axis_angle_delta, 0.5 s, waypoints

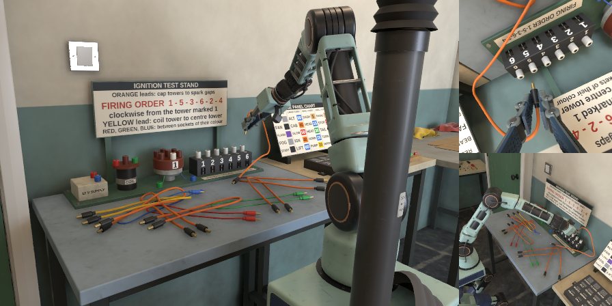R 693 -264 187, 79 4 -61, 8 98 17, 13. Base. Camera -318 556 387, 79 -57 -23, -58 -81 2

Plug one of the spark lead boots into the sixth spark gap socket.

position: 4.9 -1.8 -3.9; rotation: -0.81 -0.41 0.43 11.5; gripper: 0.0
base: 0.0 0.0 0.0
